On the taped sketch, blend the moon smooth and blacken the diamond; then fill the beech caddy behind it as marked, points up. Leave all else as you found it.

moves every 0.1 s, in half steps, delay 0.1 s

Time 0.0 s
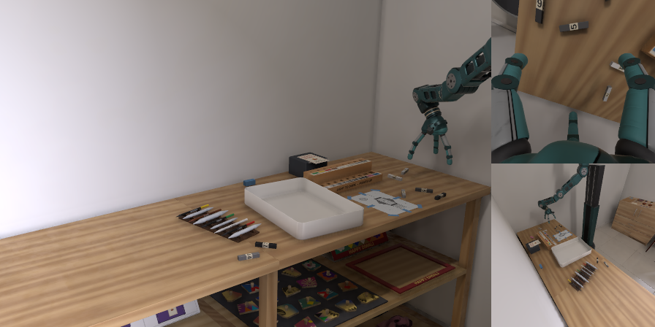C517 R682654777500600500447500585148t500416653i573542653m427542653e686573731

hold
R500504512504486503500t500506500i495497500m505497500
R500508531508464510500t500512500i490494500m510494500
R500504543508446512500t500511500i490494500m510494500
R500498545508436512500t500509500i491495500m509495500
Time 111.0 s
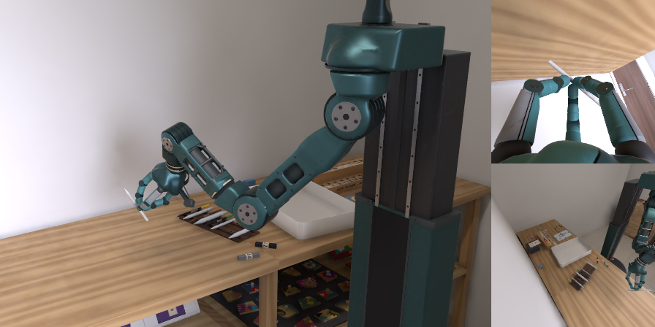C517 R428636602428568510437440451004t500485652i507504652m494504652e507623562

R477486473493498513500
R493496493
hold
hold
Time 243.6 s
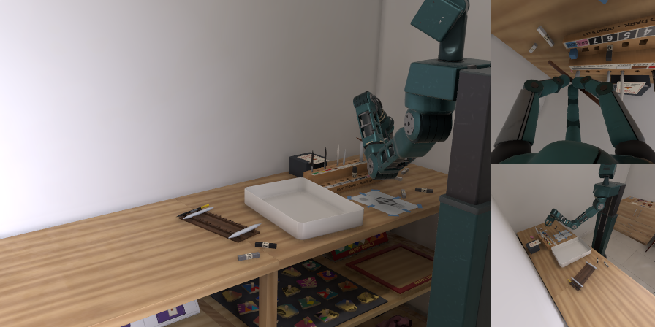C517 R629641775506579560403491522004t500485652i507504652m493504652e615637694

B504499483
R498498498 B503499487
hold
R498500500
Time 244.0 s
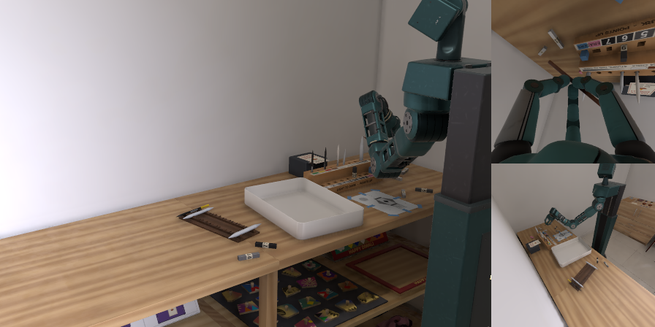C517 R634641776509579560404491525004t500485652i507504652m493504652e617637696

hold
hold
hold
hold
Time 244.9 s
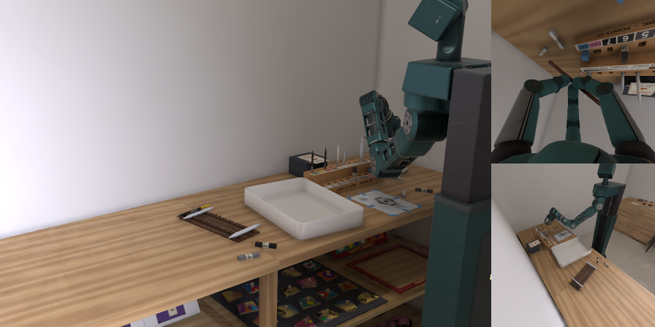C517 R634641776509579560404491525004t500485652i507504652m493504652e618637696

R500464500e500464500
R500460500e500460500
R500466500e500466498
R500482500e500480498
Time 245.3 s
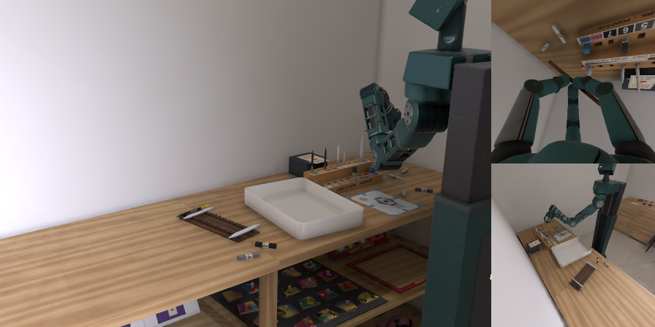C517 R634633776509579560404491525004t500485652i507504652m493504652e618629696

hold
hold
hold
hold
R476510499507498516500
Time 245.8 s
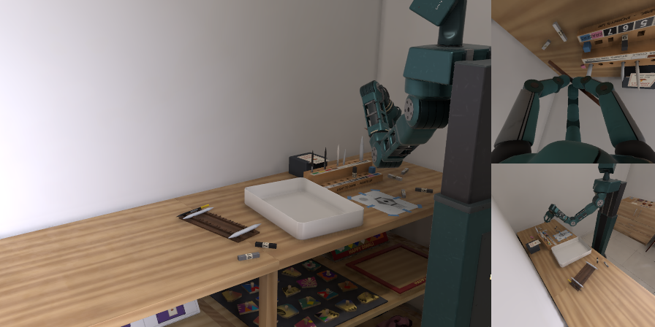C517 R634632776509579560404491525004t500485652i507504652m493504652e618628696

R449526499514498531500
R428536494520498546500
R412540491520498557500
R404542482517502562500
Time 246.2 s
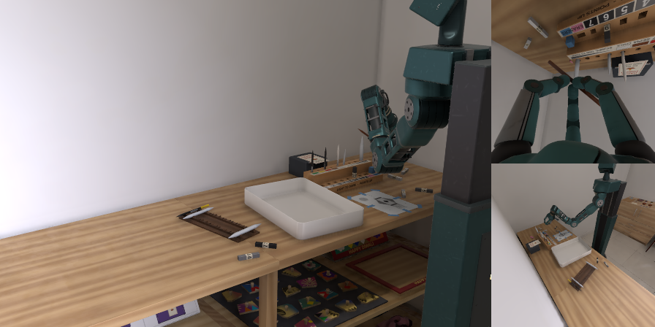C517 R622638776488571569409464522004t500485652i507504652m493504652e618636689

R402540471512504563500
R405530474504506564500
R409516485496508564500
R424496514486510562500
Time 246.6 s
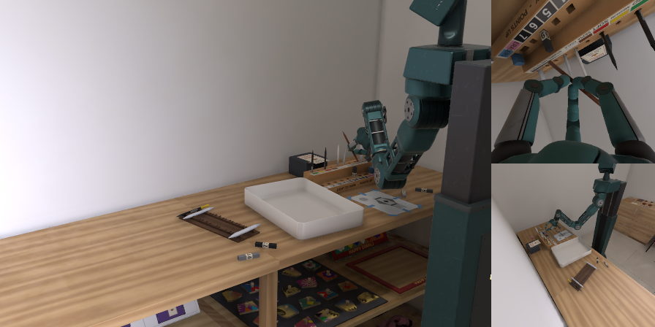C517 R600645771461554575437425521004t500485652i507504652m493504652e618643681

R441482542479510555500
R463492546480508541500
R480510533485506526500
R493522517
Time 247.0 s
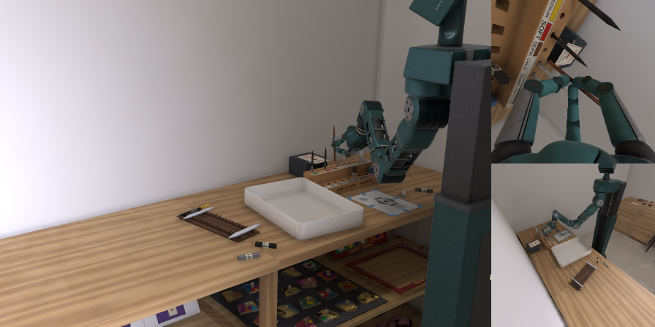C517 R588644778449547572469412536004t500485652i507504652m493504652e619637688

R497522506
R500516500500500500500
R500506500
hold
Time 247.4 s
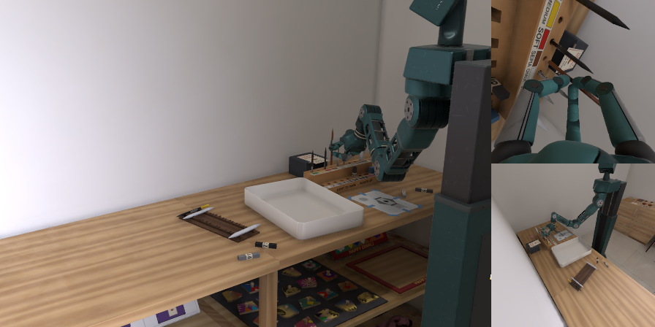C517 R588648779448547571472412537004t500485652i507504652m493504652e619638687

hold
hold
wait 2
R500502500
R500506498502502502500
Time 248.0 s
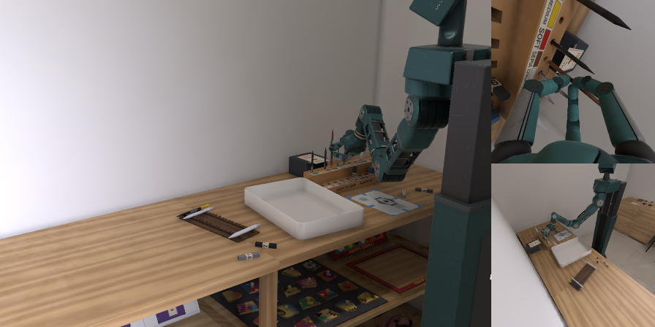C517 R588648779448547571472412537004t500485652i507504652m493504652e619638687

R500512498
R500514500
R500516500
R500518500
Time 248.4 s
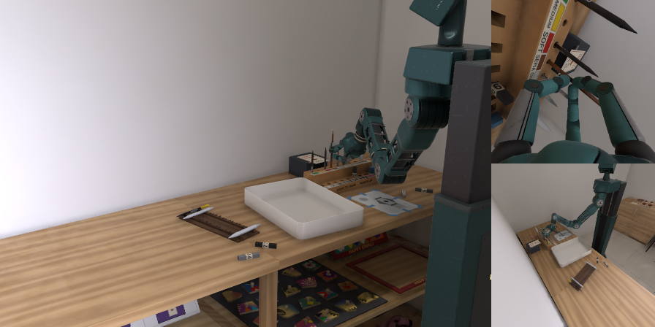C517 R588651779448546572473411537004t500485652i507504652m493504652e619639686

R500522500
R500526500
R500526500
R500524498
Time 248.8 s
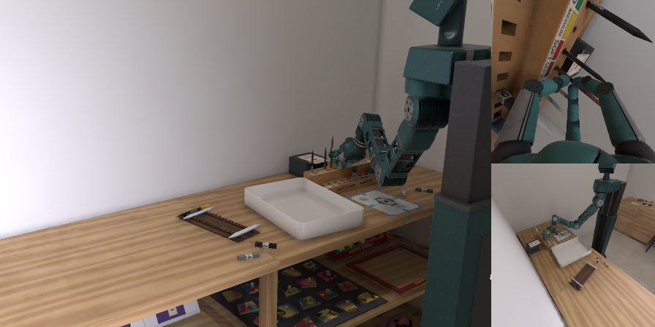C517 R588656779448546572473411537004t500485652i507504652m493504652e619641684

R500520498
R500514500
hold
R500502500
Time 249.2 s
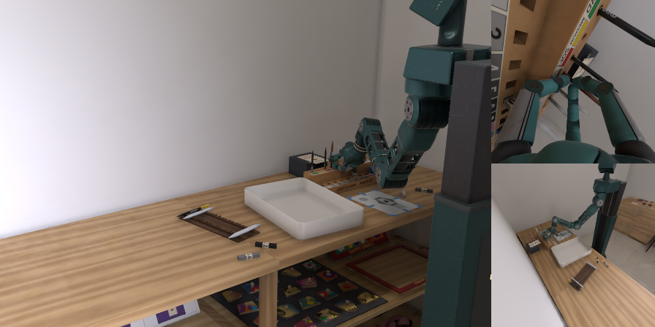C517 R588660779448546572473411537004t500485652i507504652m493504652e619642683

hold
hold
Ri507504500m493504500
hold
Ri507504500m493504500
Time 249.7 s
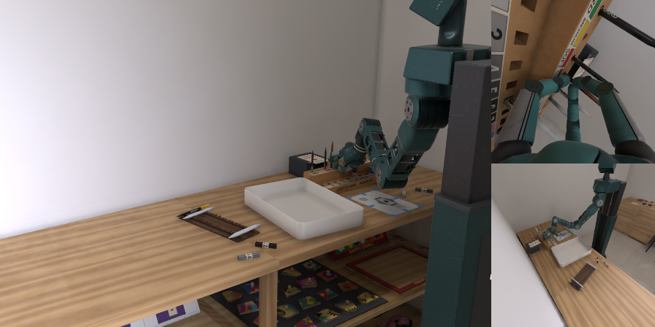C517 R588660779448546572473411537006t500485652i508505651m492505652e619642683

Ri507504500m493504500
Ri502501500m498501500
Ri500500501m500500501
hold
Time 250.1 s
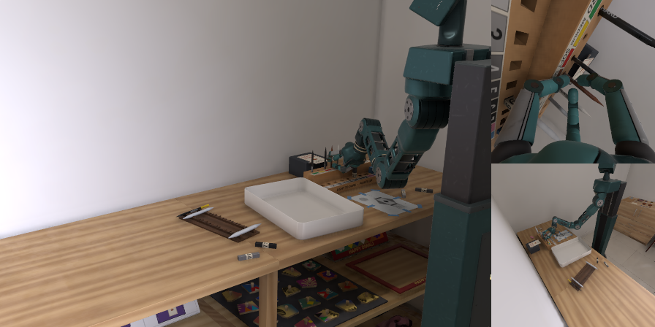C517 R588660779448546572473411537017t500485652i515509652m485509652e619642683

hold
hold
hold
hold
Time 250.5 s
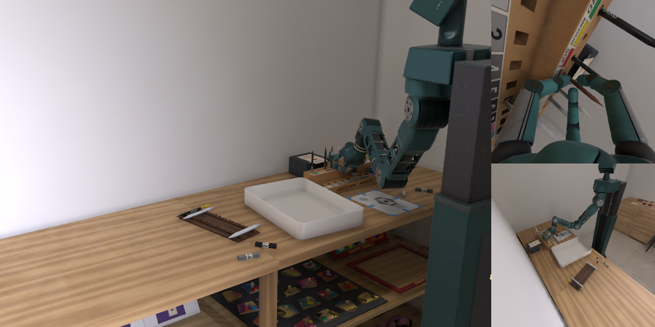C517 R588660779448546572473411537015t500485653i514508653m486508653e619642683

hold
hold
hold
hold
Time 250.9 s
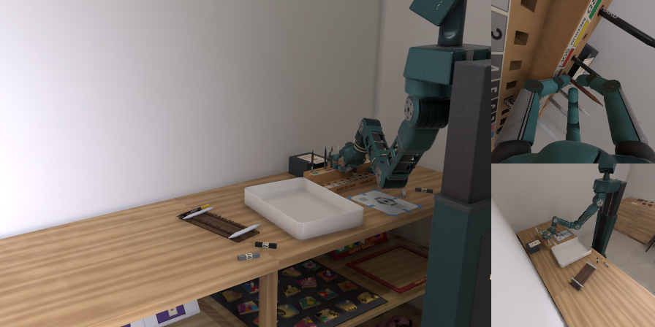C517 R588660779448546572473411537015t500485653i514508653m486508653e619642683

hold
hold
hold
R506476479499500506500t500499500i501500500m499500500
R504456456495502513500
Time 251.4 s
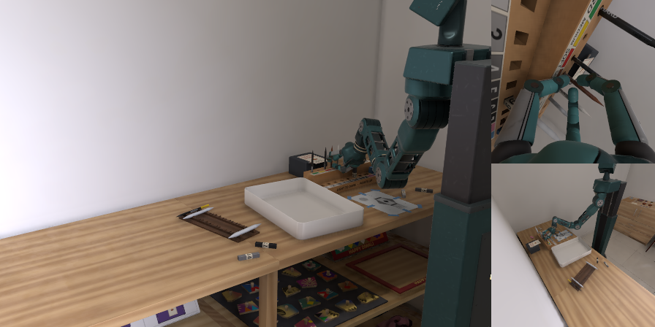C517 R588659779448546572473411537015t500484653i514508653m486508653e620642682

R478458433483508535500
R447470417473510556500
R425476410464510562500
R415476413456508559500
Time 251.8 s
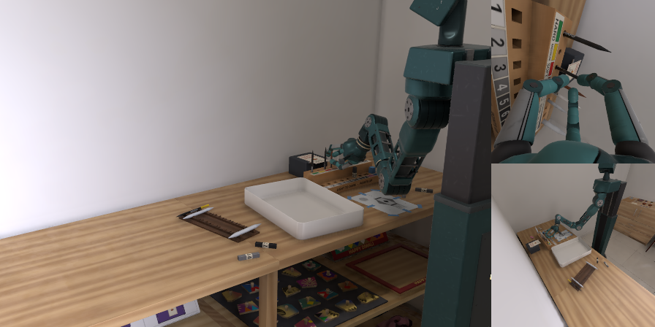C517 R581651763440539570503414551017t500484653i514508653m486508653e621648675

R404476419450504550500
R396474427446502539500
R385472441444502526500
R379472453446500514500
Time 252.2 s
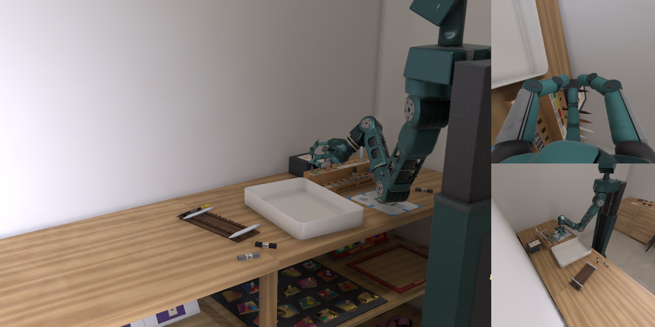C517 R559645746430541558531444577017t500484653i514508653m486508653e615648674

R378472458452500505500
R379470461456502498500
R380468457458502494500
R383466451461502493500
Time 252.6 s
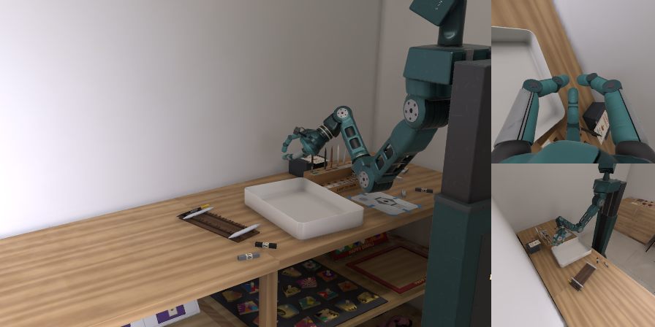C517 R532639737430557542534475591017t500484653i514508653m486508653e599639681

R388466444463504491500
R392466439465504491500
R395466433465504491500
R396466427465504491500
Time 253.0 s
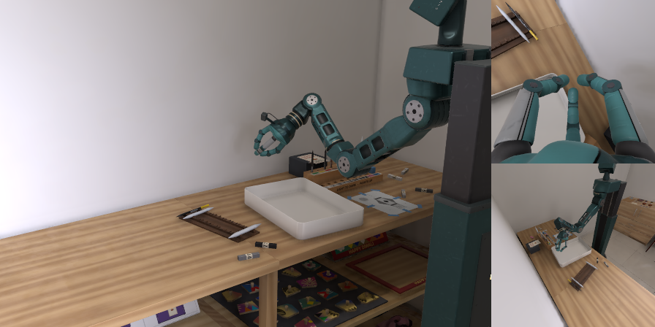C517 R508632724435572525535499594017t500484653i514508653m486508653e582627682

R400468426465506491500
R400470424463506491500
R400470424463506493500
R402470424464508495500
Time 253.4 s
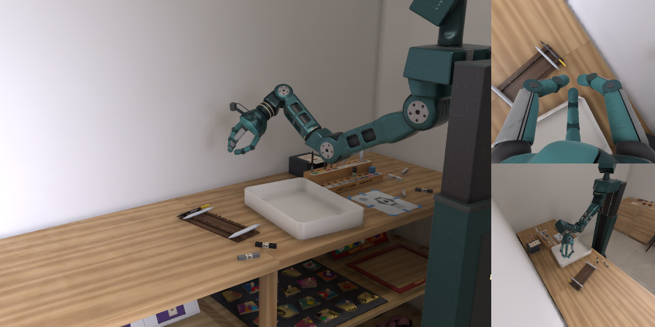C517 R485626707441581506540522589017t500484653i514508653m486508653e567613679

R411474430468508496500
R422476438472508497500
R440480454478506498500
R457486467484506499500
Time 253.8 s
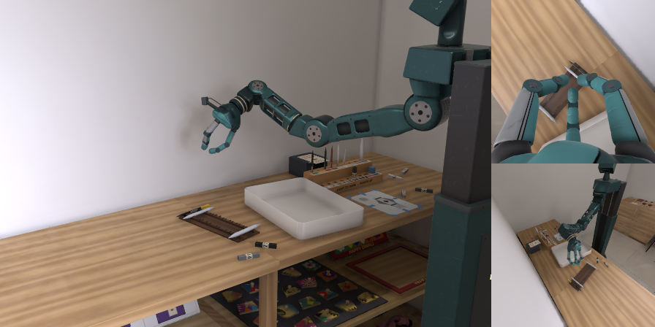C517 R467620692445583491546540579017t500484653i514508653m486508653e557599675

R479494484492504499500
hold
hold
hold
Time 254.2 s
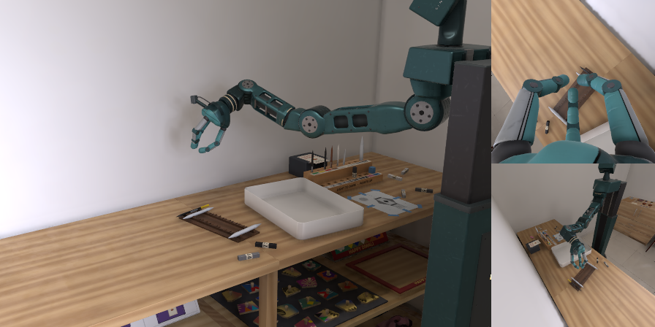C517 R463619688445583487548544576017t500484653i514508653m486508653e556596674

hold
hold
R500504500e500506500
R500514500e500514500
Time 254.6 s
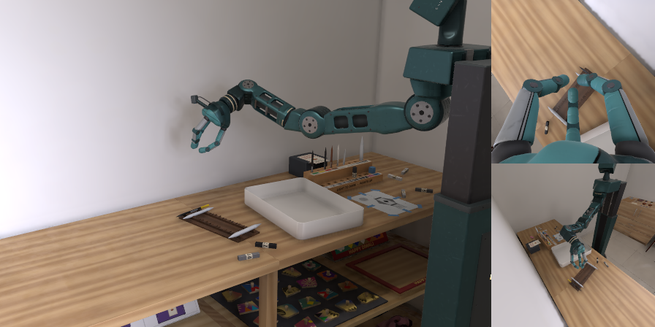C517 R463619689445583487548544576017t500484653i514508653m486508653e556597674

R500526500e500526500
R500536500e500536500
R500544500e500542500
R500548500e502544500
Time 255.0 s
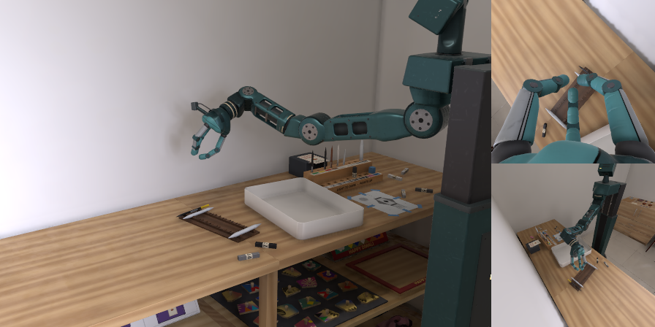C517 R463627689445583487548544576017t500484653i514508653m486508653e556604674

R500544500e502542500
R500542500e500542500
R500542500e500542500
R500542500e500542500
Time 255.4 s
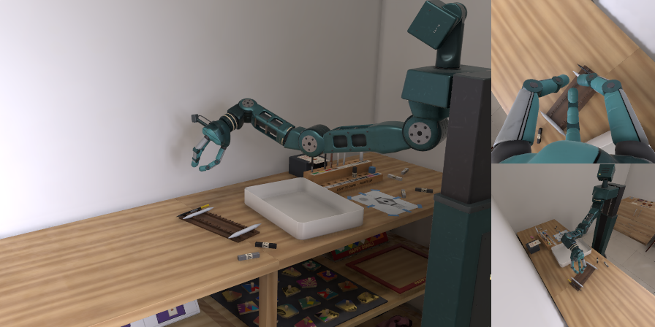C517 R463637689445583487548544576017t500484653i514508653m486508653e556613674

R500542500e500542500
R502542500e500542500
R502536500e500538500
R500534500e500536502
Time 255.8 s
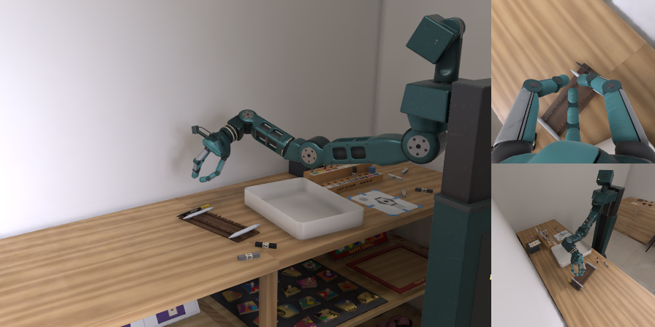C517 R463646689445583487548544576017t500484653i514508653m486508653e556622674

R500540500e500540500
R500542500e500540500
R500536500e500538500
R500536500e500538500
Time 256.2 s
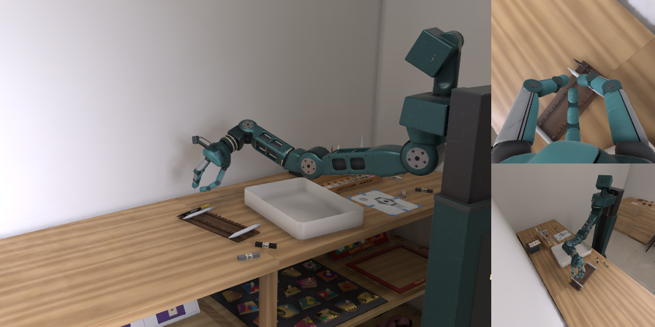C517 R463654689445583487548544576017t500484653i514508653m486508653e556631674

R500538500e500538500
R500540500e500540500
R500542500e500542500
R500540500e500542500
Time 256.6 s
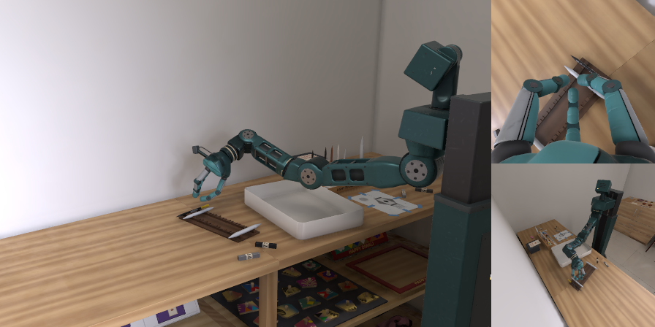C517 R463663689445583487548544576017t500484653i514508653m486508653e556640674

R500538500e500540500
R500534500e500538502
R500526500e500532502
R500516500
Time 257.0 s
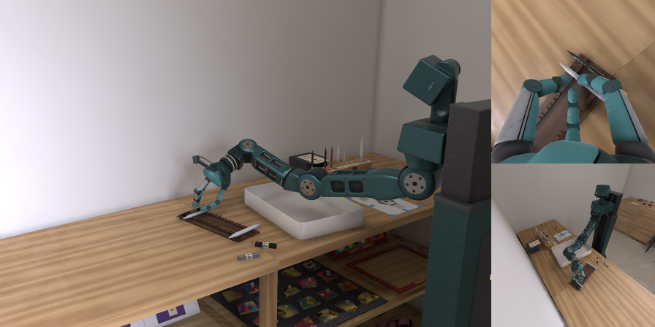C517 R463671689445583487548544576017t500484653i514508653m486508653e556648674

hold
hold
hold
hold
R500506502
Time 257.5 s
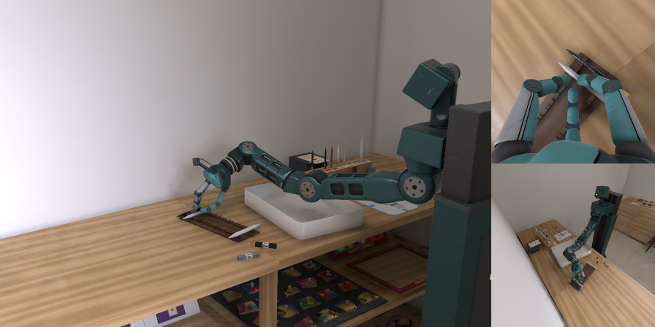C517 R463671689445583487548544576017t500484653i514508653m486508653e556648674

R497510504
R495514505
R495518505500500502500
R495518505
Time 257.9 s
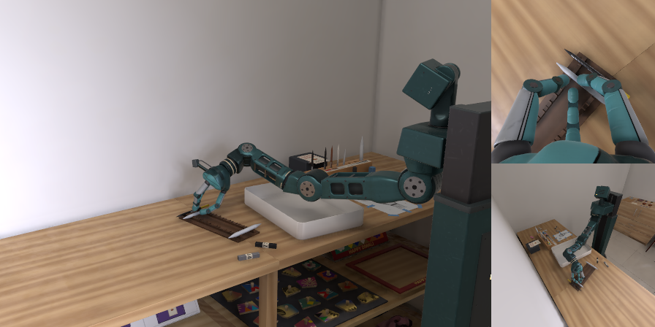C517 R462674689445583487548544576017t500484653i514508653m486508653e556647674

R497516506
R498508502
R500504500
hold
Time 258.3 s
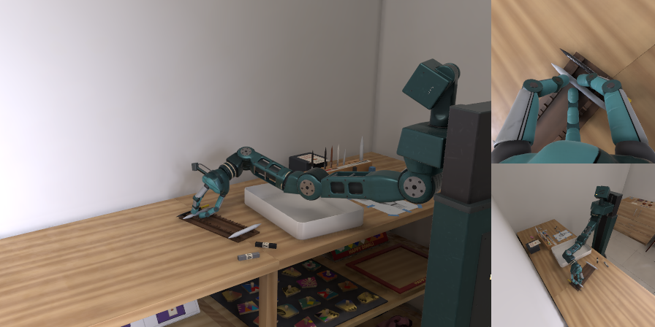C517 R461676690444582487548544576017t500484653i514508653m486508653e556647675

hold
Ri492495499m509495499
hold
Ri492495499
Ri490494497m508495497
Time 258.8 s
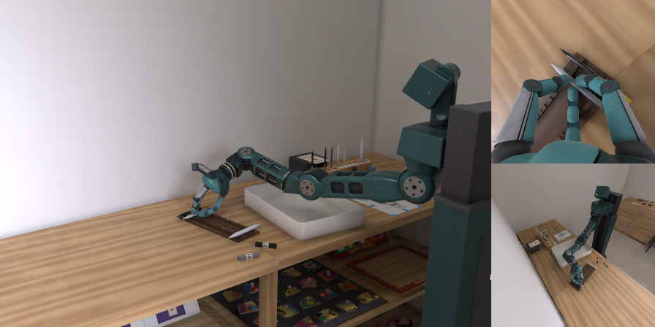C517 R461676690444582487548544576011t500484653i511507654m490506654e556647675

Ri489494495m512493493
Rm514492491
Rm514492491
Rm514492491
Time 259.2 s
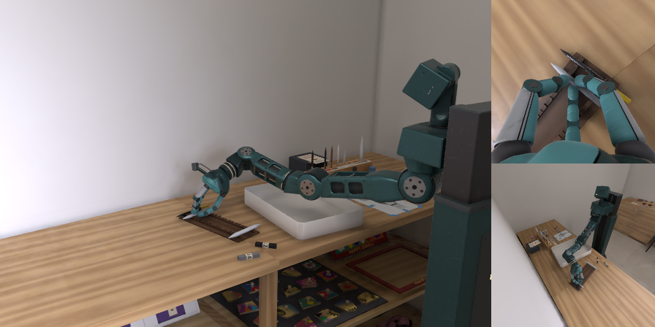C517 R461676690444582487548544576009t500484652i511506654m491505653e556647675

Rm514492491
hold
hold
R504472509502500498500
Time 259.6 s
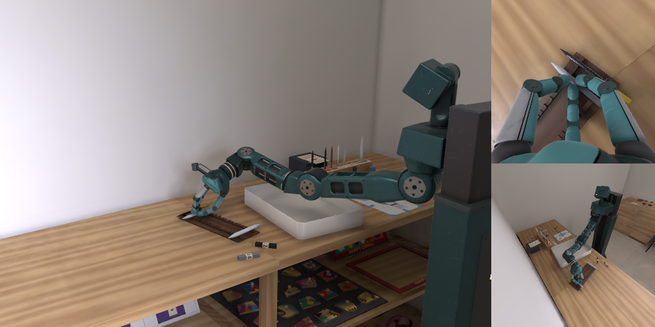C517 R461676690444582487548544576009t500484652i512507655m493504652e556647675

R514444525508498500500
R534438559520494502500
R554452590528488501500
R566460604533488500500
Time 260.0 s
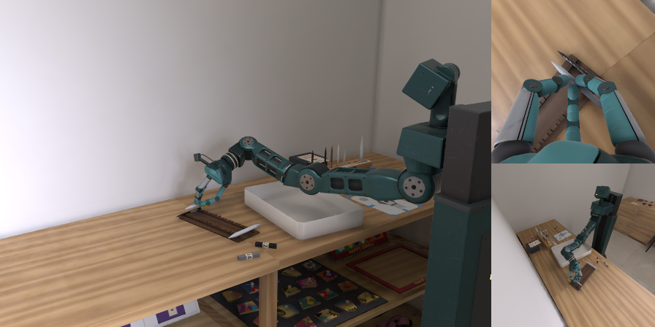C517 R466666699445583494545536582009t500484652i512507655m493504652e558639680

R572466603533488498500
R575466600533488496500
R577466598531488496500
R579468597531488496500
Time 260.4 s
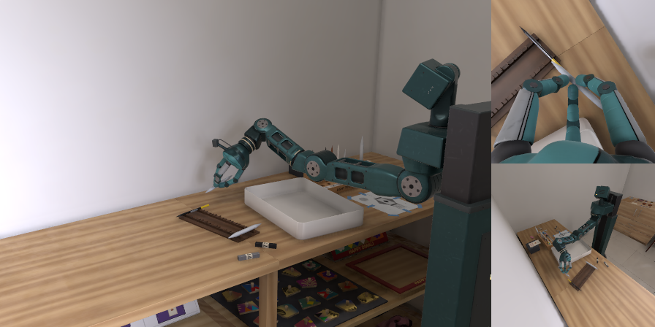C517 R482659722446583510537513592009t500484652i512507655m493504652e566632689

R582468595531488496500
R584468593529488495500
R584468591529490495500
R587468590529490495500
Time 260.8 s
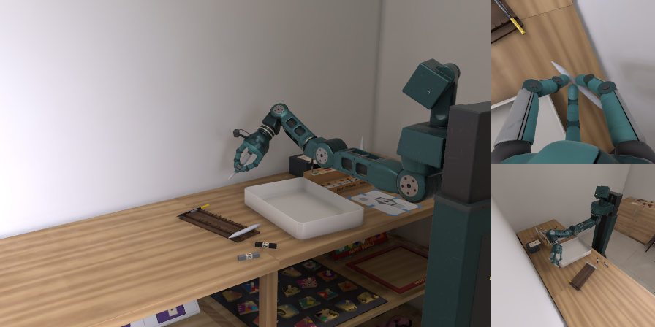C517 R500652743446581524528491595009t500484652i512507655m493504652e575624697

R589468588531490496500
R589466586531490498500
R589466586531492498500
R592464585533494496500
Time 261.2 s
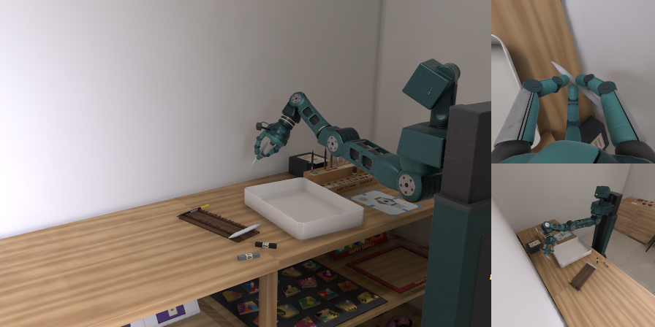C517 R520644763446575538521469593009t500484652i512507655m493504652e586616703

R592464583533496496500
R593464581533498496500
R593462577536500495500
R596462573536500495500
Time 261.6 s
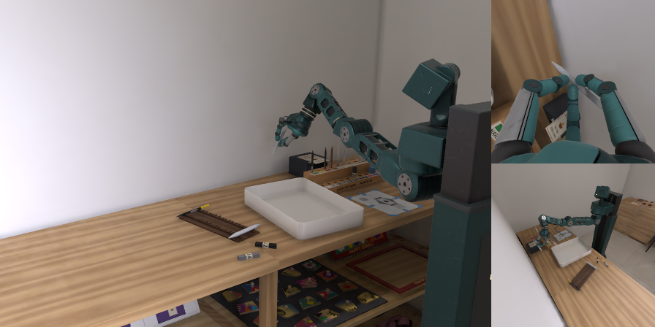C517 R541636781446565554517446582009t500484652i512507655m493504652e597614707

R601462570536500495500
R606464565538498493500
R609470559539496489500
R617484551538488485500
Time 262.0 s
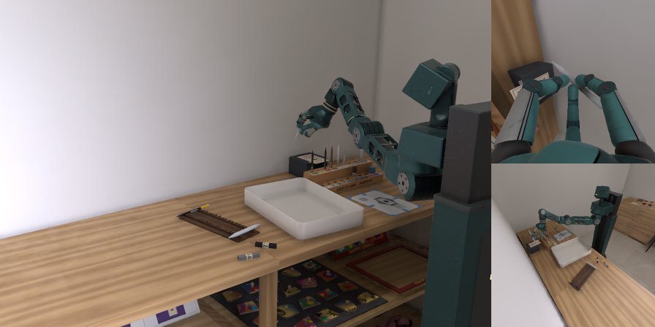C517 R564628796448550569512424564009t500484652i512507655m493504652e609618711

R621500539534476480500
R622522521531462475500
R620544502526452472500
R609562484519448475500
